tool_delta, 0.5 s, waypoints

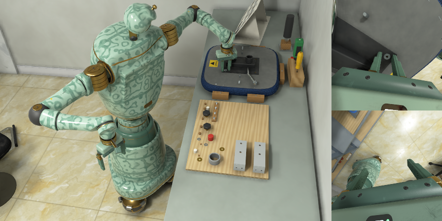R -309 1257 1120, -1 100 1, -69 0 -73, 110. L 269 1292 1813, 0 100 0, -99 0 -16, 28. Base. Camera 1367, -4 66 75, 100 6 0

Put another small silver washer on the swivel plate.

R500500500 L548507465500500500501 B500500500
